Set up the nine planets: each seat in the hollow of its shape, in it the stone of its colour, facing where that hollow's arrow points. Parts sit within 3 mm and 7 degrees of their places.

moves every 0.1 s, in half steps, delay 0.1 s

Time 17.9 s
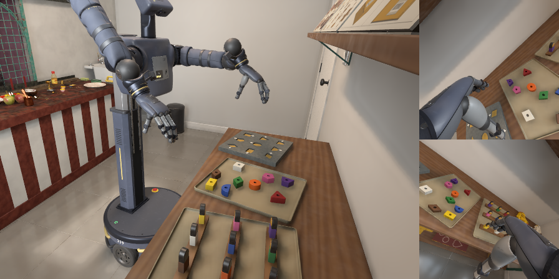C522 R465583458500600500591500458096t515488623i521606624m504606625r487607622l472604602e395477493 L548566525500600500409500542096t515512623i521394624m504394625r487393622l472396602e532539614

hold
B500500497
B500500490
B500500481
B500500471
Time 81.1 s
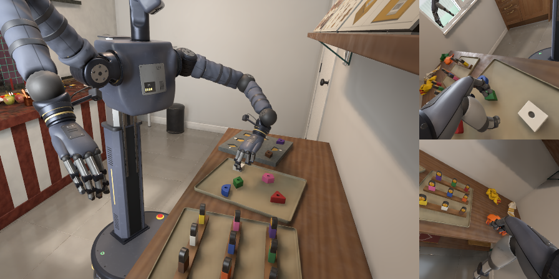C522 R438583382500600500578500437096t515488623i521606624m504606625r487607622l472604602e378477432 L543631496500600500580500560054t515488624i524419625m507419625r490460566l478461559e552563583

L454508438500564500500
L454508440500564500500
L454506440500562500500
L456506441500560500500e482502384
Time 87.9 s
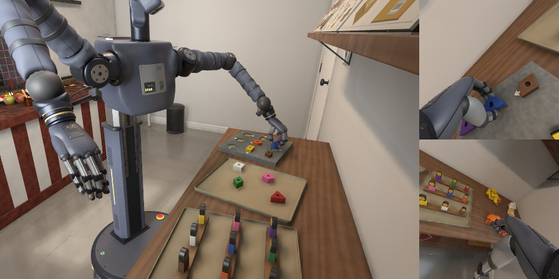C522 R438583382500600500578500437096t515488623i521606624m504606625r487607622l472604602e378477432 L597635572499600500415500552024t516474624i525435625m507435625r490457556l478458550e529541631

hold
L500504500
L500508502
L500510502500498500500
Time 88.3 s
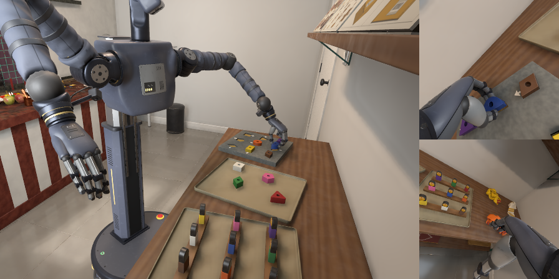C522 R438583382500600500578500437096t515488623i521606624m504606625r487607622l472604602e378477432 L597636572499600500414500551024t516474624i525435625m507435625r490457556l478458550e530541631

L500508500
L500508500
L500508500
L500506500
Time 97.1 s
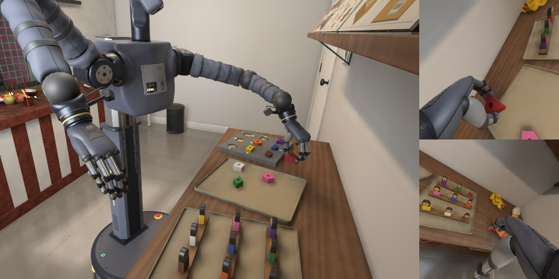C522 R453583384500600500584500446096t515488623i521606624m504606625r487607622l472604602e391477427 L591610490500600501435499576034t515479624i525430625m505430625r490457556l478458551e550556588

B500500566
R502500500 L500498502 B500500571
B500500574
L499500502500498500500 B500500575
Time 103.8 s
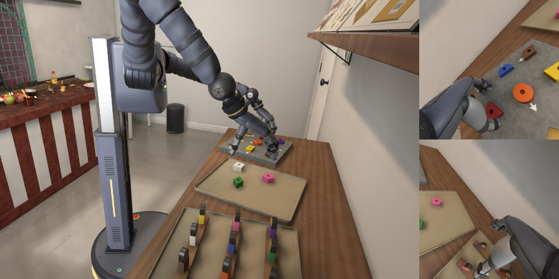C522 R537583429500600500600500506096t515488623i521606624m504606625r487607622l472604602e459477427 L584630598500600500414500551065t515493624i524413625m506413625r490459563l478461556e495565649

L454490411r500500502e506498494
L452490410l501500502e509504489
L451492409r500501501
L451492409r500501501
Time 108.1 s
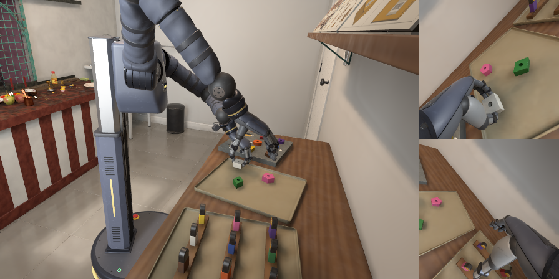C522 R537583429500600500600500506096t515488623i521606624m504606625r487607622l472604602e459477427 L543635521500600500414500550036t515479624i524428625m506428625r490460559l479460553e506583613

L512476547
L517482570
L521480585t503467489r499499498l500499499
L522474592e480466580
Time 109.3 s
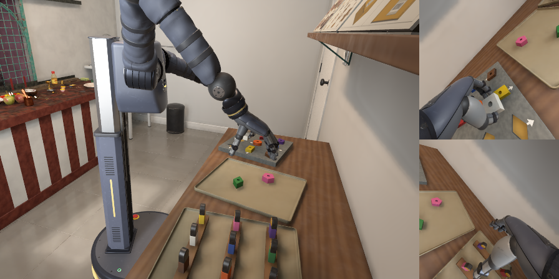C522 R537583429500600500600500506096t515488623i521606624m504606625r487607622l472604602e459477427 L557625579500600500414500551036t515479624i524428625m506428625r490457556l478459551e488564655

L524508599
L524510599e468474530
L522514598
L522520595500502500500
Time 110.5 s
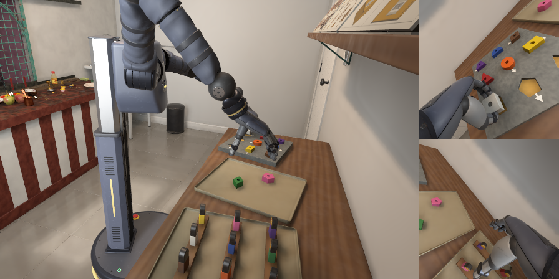C522 R537583429500600500600500506096t515488623i521606624m504606625r487607622l472604602e459477427 L567634620500600500414500552036t515479624i524428625m506428625r490457556l478459551e478560663

Lt502467489m500516495
L499500501
hold
hold
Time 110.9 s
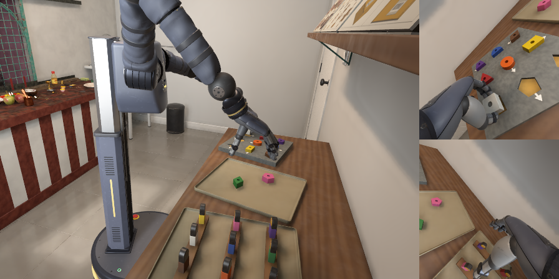C522 R537583429500600500600500506096t515488623i521606624m504606625r487607622l472604602e459477427 L566635620500600500414500552036t514479624i524428625m506428625r490457556l478459551e478560663

hold
L500502497
L500506497
L500508497
L500508500
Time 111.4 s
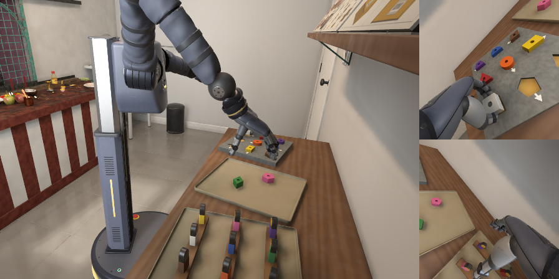C522 R537583429500600500600500506096t515488623i521606624m504606625r487607622l472604602e459477427 L566636620500600500414499552036t514479624i524428625m506428625r490457556l478459551e478561663

L500508500
L500508500
L500508497
L500510500
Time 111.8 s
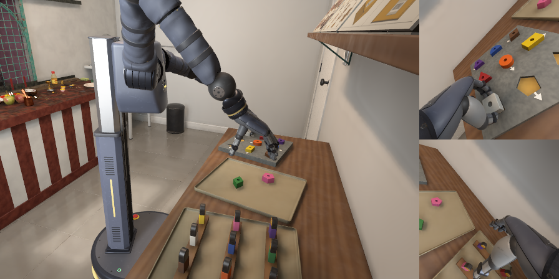C522 R537583429500600500600500506096t515488623i521606624m504606625r487607622l472604602e459477427 L566637620500600500414500552036t514479624i524428625m506428625r490457556l478459551e478562663

L500508500
L500504500
hold
hold
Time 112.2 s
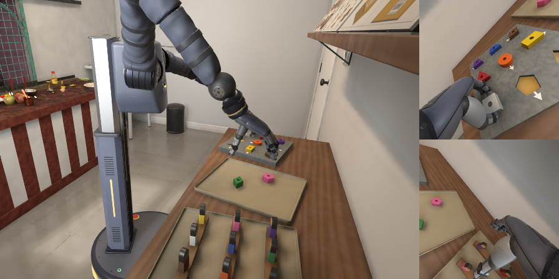C522 R537583429500600500600500506096t515488623i521606624m504606625r487607622l472604602e459477427 L566639620500600500414500552036t514479624i524428625m506428625r490457556l478459551e479562662

L500502500
hold
Lt504467489
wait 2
Lt502483496i499509498m500509498
Lt499500500i500501500m500501500
L500500500t500501500i500498500m500499500
L500496500t500502500i500497500m500497500
L499488501t500503500i500496500m500496500
L500478500t500507500i500493500m500492500r500501502l500501502
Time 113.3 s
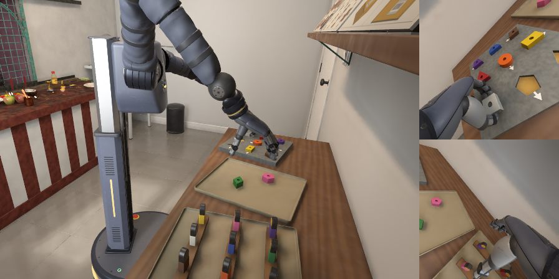C522 R537583429500600500600500506096t515488623i521606624m504606625r487607622l472604602e459477427 L566639620500600500414499552042t514482624i524426626m507425626r490457556l478459551e478562663

L500468494t501514500i500487500m500486500r500500504l500501504e500482506
L502464487t501511500m500489500r500501505l500501503e501482504
L502472470500502500500t501506500r500503504l501501505e507490499
L502484445r500503504e519498490
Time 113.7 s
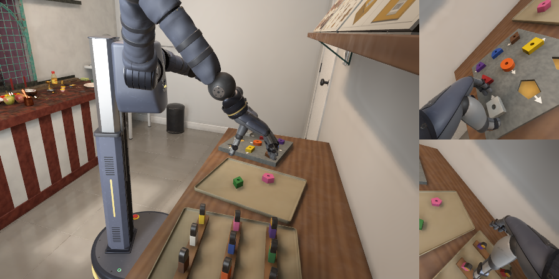C522 R537583429500600500600500506096t515488623i521606624m504606625r487607622l472604602e459477427 L566632618500600500414500552066t515494624i524413626m507412626r490458560l478460555e479559663

L503490422r500501504l501501504
L505490407l500500502
L503488400499502499500r500500502
L503488397
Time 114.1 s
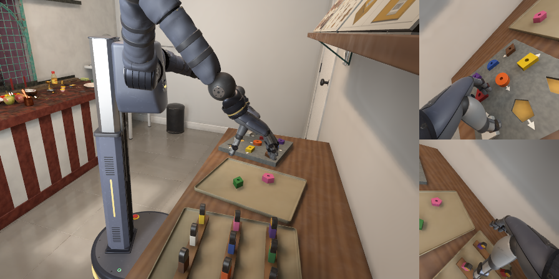C522 R537583429500600500600500506096t515488623i521606624m504606625r487607622l472604602e459477427 L567629600500600500415500553068t515495624i524412626m507412626r490460565l479461559e486561658

L503490397500502500500r500500501
L503490397e549512453
L505492398500502500500e549512447
L505496398e546518442
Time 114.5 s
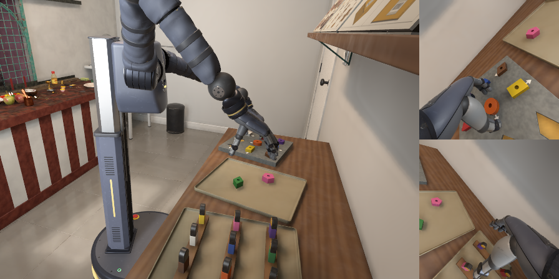C522 R537583429500600500600500506096t515488623i521606624m504606625r487607622l472604602e459477427 L568627577500600500416500554068t515494624i524412626m507412626r490460566l479461559e497564647

L503500397e545516437
L503500397500502500500
L503498397
L505500398
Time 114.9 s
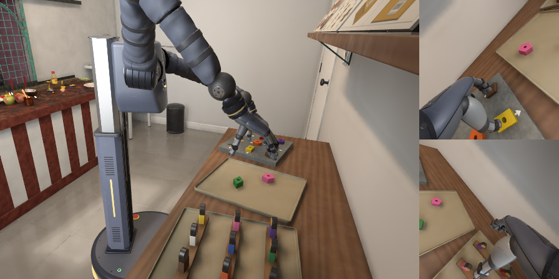C522 R537583429500600500600500506096t515488623i521606624m504606625r487607622l472604602e459477427 L569627554500600500417500555068t515494624i524412626m507412626r490460566l479461559e507568632

L505506398499502499500
L503510397e530512416
L503518400500502500500e526510411
L503520400e519512410
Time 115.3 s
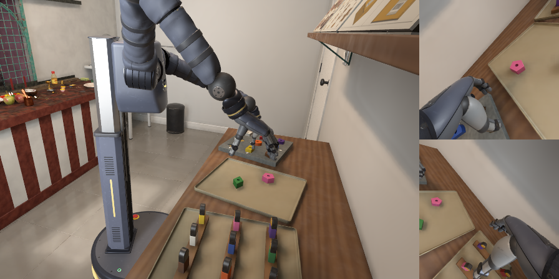C522 R537583429500600500600500506096t515488623i521606624m504606625r487607622l472604602e459477427 L570629531500600500417500556068t515494624i524412626m507412626r490460566l479461559e513571613

L503518400
L502512401499502499500
L502508410
L503506422
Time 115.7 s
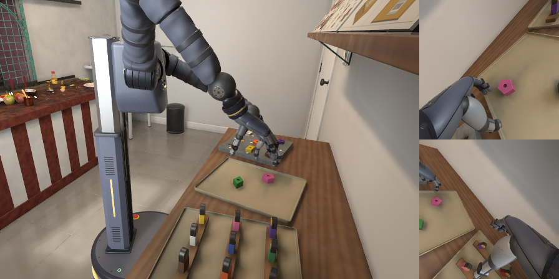C522 R537583429500600500600500506096t515488623i521606624m504606625r487607622l472604602e459477427 L571632511499600500418500557068t515494624i524412626m507412626r490460566l479461559e515573597

L501504446
L501504469
L502504487
L500504497
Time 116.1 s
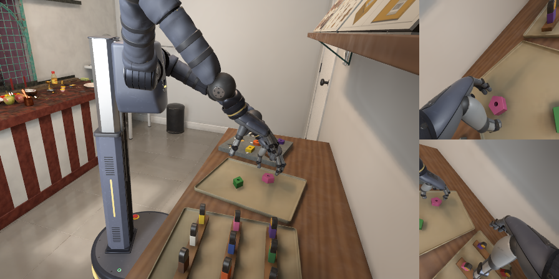C522 R537583429500600500600500506096t515488623i521606624m504606625r487607622l472604602e459477427 L571634498500600499418500557068t515494624i524412626m507412626r490460566l479461559e514574583

hold
hold
hold
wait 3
L503506500t500496500i500503500m500504500
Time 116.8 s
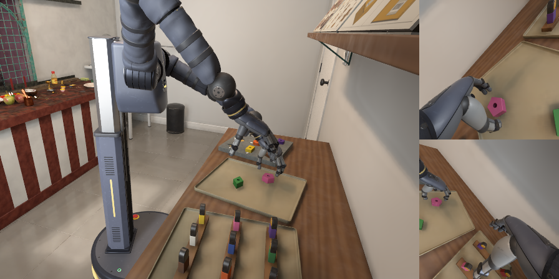C522 R537583429500600500600500506096t515488623i521606624m504606625r487607622l472604602e459477427 L571634498500600499418500557068t515494624i524412626m507412626r490460566l479461559e514574583

L504514501t500495500i500504500m500505500
L503520500503500500500i500504500m500505500
L503524500t500496500i500505500m500505500e497502489
L500522500t500496500i500505500m500506500e499502493
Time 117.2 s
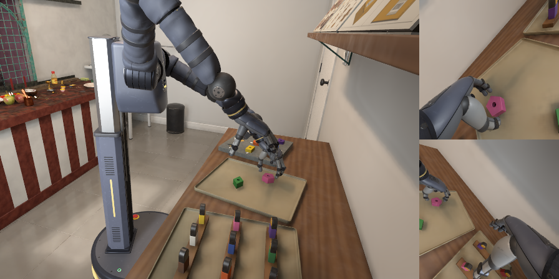C522 R537583429500600500600500506096t515488623i521606624m504606625r487607622l472604602e459477427 L572638498500600501418499557058t515490624i524417626m507417626r490460566l479461559e513575581

L501518501t500496500i500505500m500506500
L500512500t500496500i500505500m500506500
L500508500t500496500i500505500m500506500
L500504500t500496500i500506500m500506500
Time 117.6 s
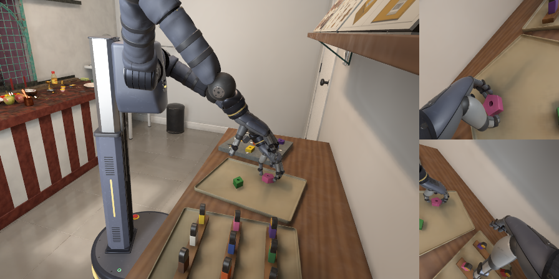C522 R537583429500600500600500506096t515488623i521606624m504606625r487607622l472604602e459477427 L572641498500600501418500557047t515485624i524423626m506424626r490460566l479461559e513575580

Lt500496500i500506500m500501499
Lt500496500i500506500
Lt500494499i499503499m500505498
Lt501481496i499509498m499512497r500500498l500500498
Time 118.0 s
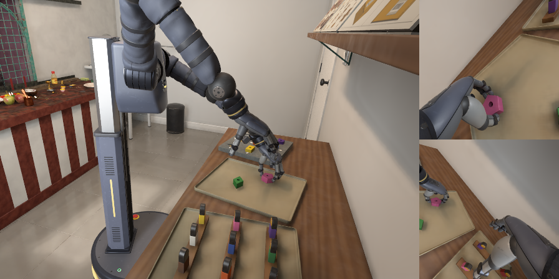C522 R537583429500600500600500506096t515488623i521606624m504606625r487607622l472604602e459477427 L572641498500600501418500557041t515483625i524427626m506427625r490460566l479461559e513576580

Lt503470492i498514496m499516495r500500497
L499498501t502476494i499512497m500512497l501500497
L499490501t502475494i498513497m500513497r500500497
L499478501t502474493r500500497l501499498
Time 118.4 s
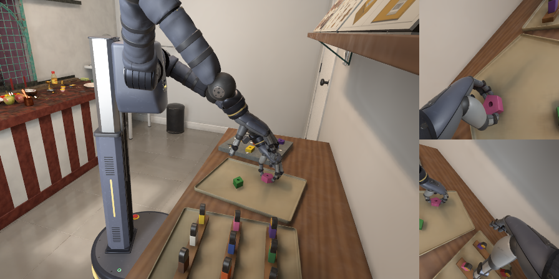C522 R537583429500600500600500506096t515488623i521606624m504606625r487607622l472604602e459477427 L572641498500600501418499557038t515481624i524428625m506429625r490460563l479461557e513576580

L499464504i498514497m500514496l501499498
L498456513t502473493r500500497l500500498
L494464534t502470491i498516496m500515494l500500498
L489478558499498501500t502466489i497517495m500517493r500499497l500500498
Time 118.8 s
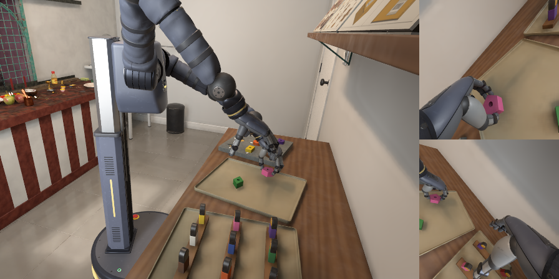C522 R537583429500600500600500506096t515488623i521606624m504606625r487607622l472604602e459477427 L571633502500600501418500557037t515481624i524428625m506429625r490460559l479460554e515573587

L484486582l500499498e500498592
L481488599500498500500l500499498e495494605
L481486607r499499499e488492609
L480482606e480490606
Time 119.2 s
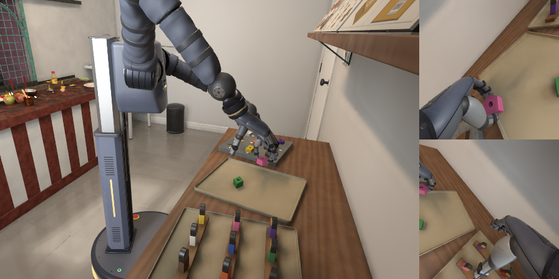C522 R537583429500600500600500506096t515488623i521606624m504606625r487607622l472604602e459477426 L568630519501600500417501556037t515481624i524428625m506429625r490459557l478459552e515573603

L481476604499498501500e475484601
L480474603t503466489r500499499l500499499
L480480606501498501500
L481490607
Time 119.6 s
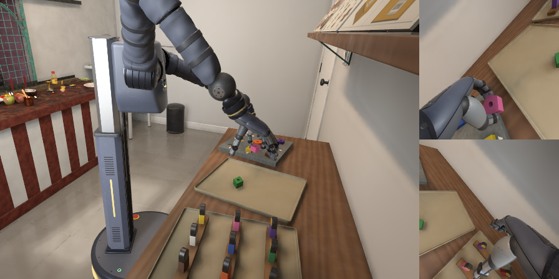C522 R537583429500600500600500506096t515488623i521606624m504606625r487607622l472604602e459477426 L564625542501600499416501555037t515481624i524428625m506429625r490458556l478458551e509570626

L481500607
L478506607500498503500e446480580
L478510607e442478575
L481510607500498500500e439476570
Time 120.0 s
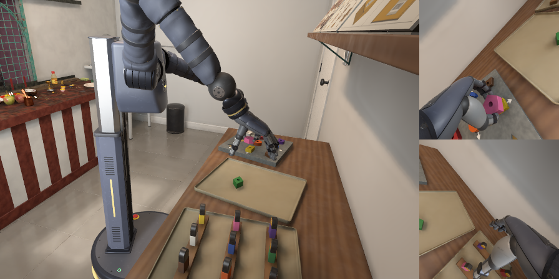C522 R537583429500600500600500506096t515488623i521606624m504606625r487607622l472604602e459477426 L559626569500600500415500553037t515481624i524428625m506429625r490458556l478458551e494565649

L481510607
L482510603500498500500
L484516590
L484522573
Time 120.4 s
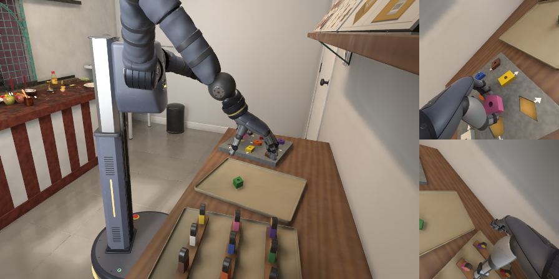C522 R537583429500600500600500506096t515488623i521606624m504606625r487607622l472604602e459477427 L555628589500600500415500552037t515481624i524428625m506429625r490458556l478458551e484561659

L491526548
L495524524501498501500
L500520508
L501512501
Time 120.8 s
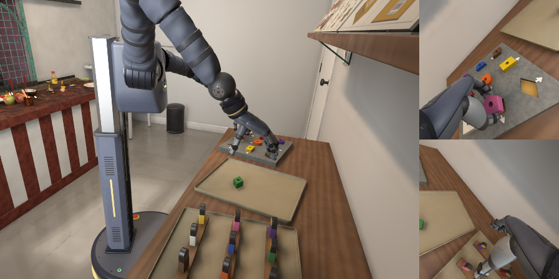C522 R537583429500600500600500506096t515488623i521606624m504606625r487607622l472604602e459477427 L553634599500600500414500552037t515481624i524428625m506429625r490458556l478458551e477560664

L500504500
hold
hold
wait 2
L501502499
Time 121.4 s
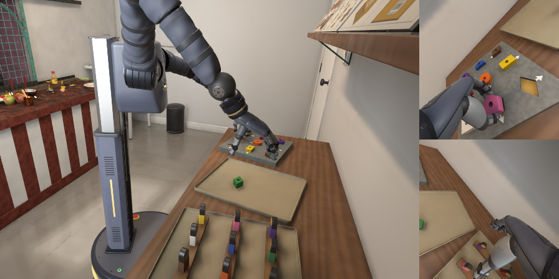C522 R537583429500600500600500506096t515488623i521606624m504606625r487607622l472604602e459477427 L553635599500600500414500552037t515481624i524428625m506429625r490458556l478458551e477561663

L501506499
L501508499
L501508499
L500508500
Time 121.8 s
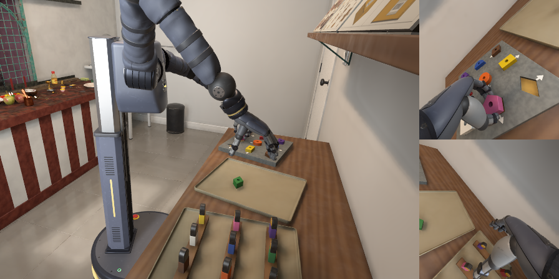C522 R537583429500600500600500506096t515488623i521606624m504606625r487607622l472604602e459477427 L554636598500600500414500552037t515481624i524428625m506429625r490458556l478458551e478562663

L500508500
L499508499
L499510499
L500508500
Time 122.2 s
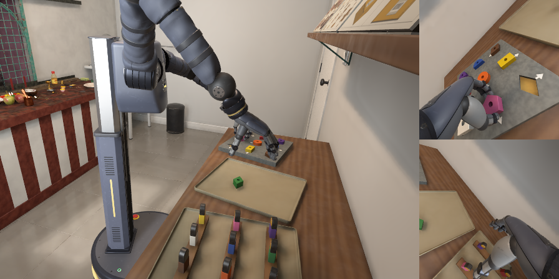C522 R537583429500600500600500506096t515488623i521606624m504606625r487607622l472604602e459477427 L554639598500600500414499552037t515481624i524428625m506429625r490458556l478458551e478563662

L500504500499500499500
L500502500
hold
hold
hold
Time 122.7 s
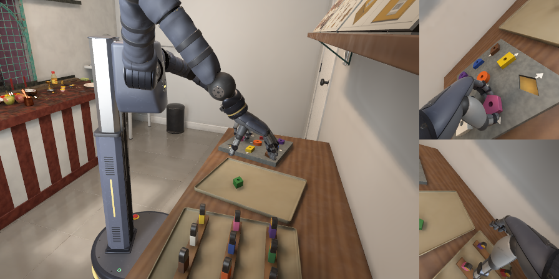C522 R537583429500600500600500506096t515488623i521606624m504606625r487607622l472604602e459477427 L554639598500600500414500552037t515481624i524428625m506429625r490458556l478458551e478563662

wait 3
Lt501482496i499509498m500509497
L500500500t499500500i500501500m500501500
L500498500t500501500i500498500m500499500
L500496500t500502500i500497500m500497500
L499488501t500503500i500496500m500496500
L500476500t500507500i500492500m500492500r500501502l500501501
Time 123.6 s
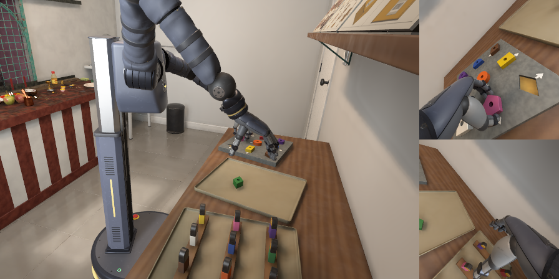C522 R537583429500600500600500506096t515488623i521606624m504606625r487607622l472604602e459477427 L554638598500600500414500552044t515484624i524425625m506426625r490458556l478458551e478563662

L500468494t500509500i499490500m500489500r500503503l501503503
L499466487t500506500i499493500m500492500r500501506l500502504e506482503
L496474467500502500500t500502500r500501504l501502506
L493484443500504500500r500500503
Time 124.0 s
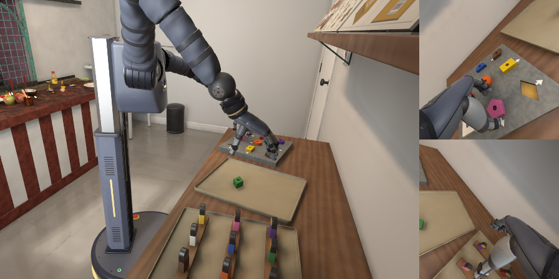C522 R537583429500600500600500506096t515488623i521606624m504606625r487607622l472604602e459477427 L553631595500600500415501552061t515492624i523416625m506416625r490460561l478461555e479560663

L489488419501506501500r500500502l501500504
L486490405501508501500r500500502l500500502
L486490399500508500500r500500502l500500502
L486490396500508500500r500500502
